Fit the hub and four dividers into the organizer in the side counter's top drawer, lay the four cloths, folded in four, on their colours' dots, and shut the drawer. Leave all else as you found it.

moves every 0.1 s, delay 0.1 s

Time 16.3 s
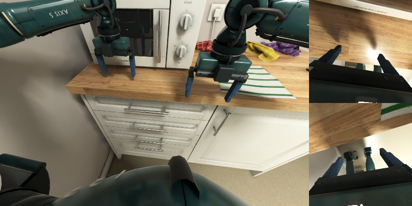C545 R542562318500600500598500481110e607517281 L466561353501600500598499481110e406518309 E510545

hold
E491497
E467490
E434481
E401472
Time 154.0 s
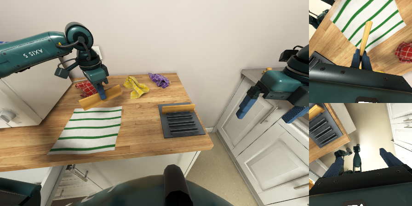C542 R576563302500600500599500486110e630526250 L449574340500600500435500576007e391533299 E508542

B500500579
B500500582
B500500583
B500500584
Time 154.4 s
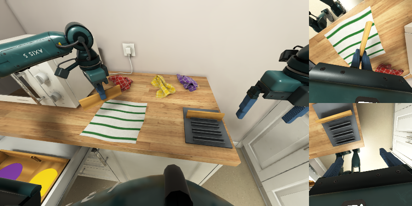C542 R576563302500600500599500486110e630526254 L449574340500600500435500576007e389533296 E508542

B500500584
B500500584
B500500582
B500500579
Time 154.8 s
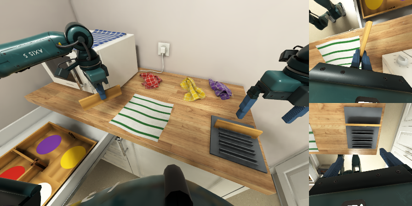C542 R576563302500600500599500486110e630526254 L450574340500600500435500576007e389533296 E508542

B500500576
B500500572
B500500567
B500500561
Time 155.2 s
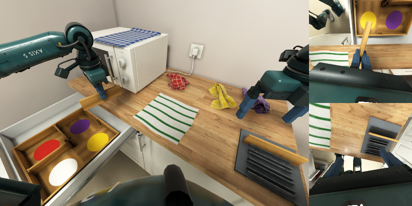C542 R576563302500600500599500486110e630526250 L450574340500600500435500576007e391533299 E508542

B500500555
B500500548
B500500541
B500500533
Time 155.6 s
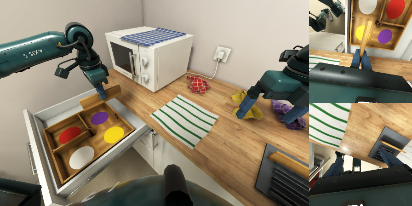C542 R576563302500600500599500486110e630526254 L450574340500600500435500576007e389533296 E508542

B500500525
B500500517
B500500508
hold
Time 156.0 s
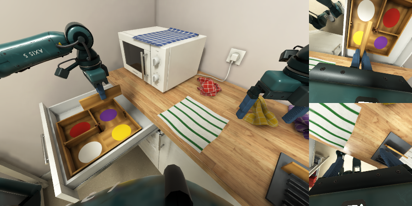C542 R576563302500600500599500486110e630526253 L450574340500600500435500576007e390533296 E508542

hold
L498507505
L495516511
L492525516
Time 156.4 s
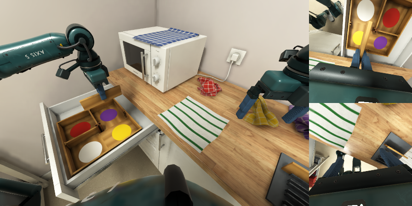C542 R576563302500600500599500486110e630526254 L449576342500600500435500576007e389533296 E508542

L491530520
L490532522
L490534523
L490533522
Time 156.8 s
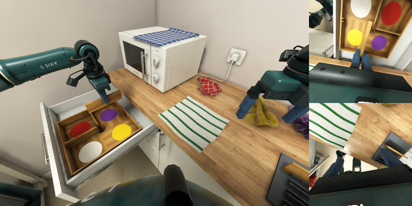C542 R576563302500600500599500486110e630526254 L445591352500600500435500576007e391539298 E508542

L491533521
L492535519
L493537516500500501500
L495538511
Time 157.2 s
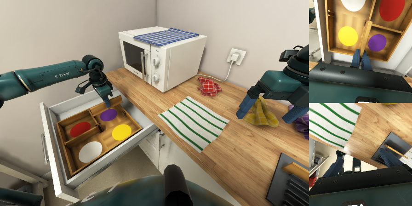C542 R576563302500600500599500486110e630526253 L441606360500600500435500576007e394545301 E508542

L496537508
L498530506
L498521504
L499510502
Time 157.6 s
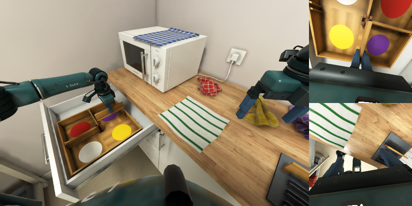C542 R576563302500600500599500486110e630526253 L440618362500600500435500576007e396549302 E508542

L500503500
hold
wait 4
L499499500
hold
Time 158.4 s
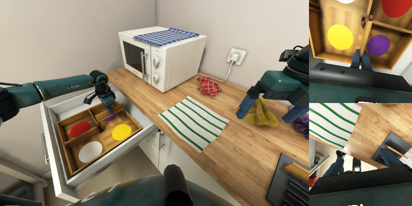C542 R576563302500600500599500486110e630526254 L440620363500600500435500576007e396550302 E508542

hold
hold
L500501500500500499500
L500502500
L500503500500500499500
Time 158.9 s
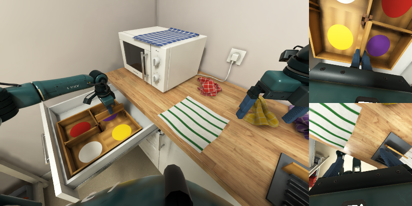C542 R576563302500600500599500486110e630526254 L440620363500600500435500576007e396550302 E508542

L501502500501500499500
L501501500
L500500500500500499500
hold
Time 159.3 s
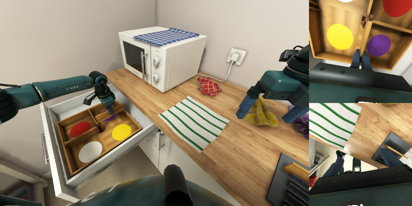C542 R576563302500600500599500486110e630526254 L440621363502600501435501576007e396551302 E508542

hold
L500501500
L500503500e500497500
L500505500
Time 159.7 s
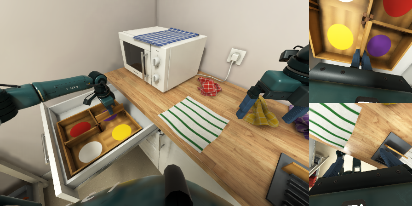C542 R576563302500600500599500486110e630526254 L440621363502600500435501576007e396551302 E508542

L500505501
L500506500
L500505500
L500505500
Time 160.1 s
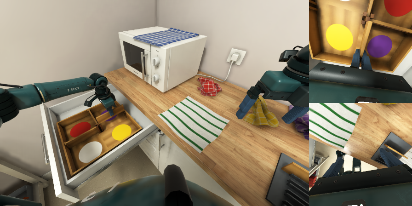C542 R576563302500600500599500486110e630526254 L440624363502600500435501576007e396551302 E508542

L500506500
L500506500
L500505500
L501505500
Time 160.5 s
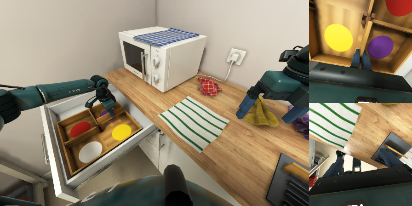C542 R576563302500600500599500486110e630526253 L440626363502600500435501576007e397552302 E508542

L501506500
L500506500
L500506500
L500506500
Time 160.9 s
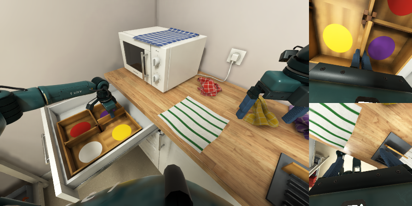C542 R576563302500600500599500486110e630526253 L440629363502600500435501576007e397553303 E508542

L500506500
L500505500
L500505500
L500506500
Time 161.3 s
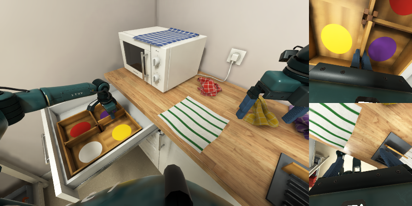C542 R576563302500600500599500486110e630526254 L440631363502600501435501576007e398554303 E508542

L500506500
L500506500
L500506500
L500506500
